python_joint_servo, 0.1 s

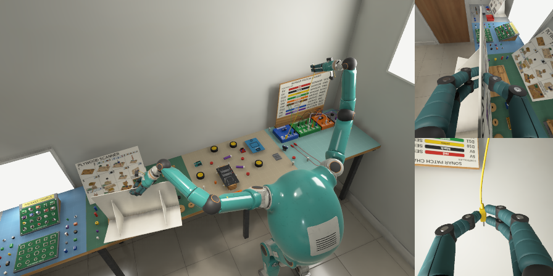R joints 150 73 -36 54 71 -101 -88, 542 -379 1500, 89 20 -41, -22 98 0, 5, tips 0 -13 144, 12 9 146, -12 10 146. L joints 81 134 -54 72 -103 73 -39, 287 850 1217, 15 77 -62, 98 -18 2, 0, tips 0 5 145, 12 -11 145, -12 -7 145. Torso joints 399. Base. Camera -690 691 2305, 73 -20 -66, -34 -94 -8
right.servo_j([2.612, 1.270, -0.624, 0.946, 1.238, -1.763, -1.541])
right.gripper.move(0.005)
right.move_thumb(0.000, -0.013, 0.144)
right.move_index(0.012, 0.009, 0.146)
right.move_middle(-0.012, 0.010, 0.146)
left.servo_j([1.413, 2.345, -0.942, 1.262, -1.803, 1.278, -0.686])
left.gripper.move(0.000)
left.move_thumb(0.000, 0.005, 0.145)
left.move_index(0.012, -0.011, 0.145)
left.move_middle(-0.012, -0.007, 0.145)
torso.move(0.399)
base.move(0.000, 0.000, 0.000)

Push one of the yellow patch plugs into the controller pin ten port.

right.servo_j([2.610, 1.271, -0.622, 0.949, 1.240, -1.763, -1.539])
right.gripper.move(0.000)
right.move_thumb(0.000, 0.018, 0.126)
right.move_index(0.012, -0.017, 0.132)
right.move_middle(-0.012, -0.014, 0.132)
left.servo_j([1.412, 2.344, -0.939, 1.260, -1.803, 1.280, -0.687])
left.move_thumb(0.000, -0.021, 0.128)
left.move_index(0.012, 0.010, 0.134)
left.move_middle(-0.012, 0.021, 0.128)
base.move(0.001, -0.034, 0.000)
